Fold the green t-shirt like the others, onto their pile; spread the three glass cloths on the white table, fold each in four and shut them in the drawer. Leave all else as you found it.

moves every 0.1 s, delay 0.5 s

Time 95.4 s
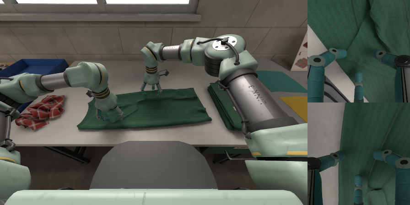C549 R498607367501600500483500401065t500460646i536521646m465520646e551533324 L450606323500600500489500599062t500540647i534481647m466481647e384552301 E500549

R536483467 L524481518
R536484467e542483485 L523482518
R536485468e540485484 L523483517
R531487472e533487485 L520485515
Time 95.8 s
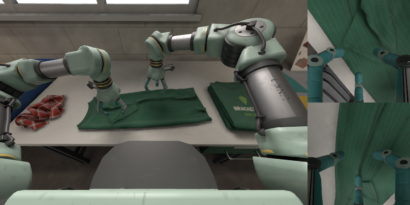C549 R505598361501600500483500401065t500460646i535520646m465520646e559526322 L455597326500600500489500599065t500541647i535480647m465480647e388546305 E500549

R525490478 L516488512
R515493486 L510492507
hold
hold
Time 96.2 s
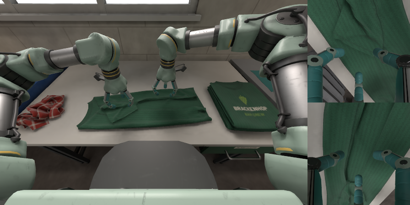C549 R516593351501600500483500401065t500459646i535520646m465520646e574520318 L463592332500600500489500599065t500541647i535480647m465480647e396542310 E500549

hold
hold
hold
hold
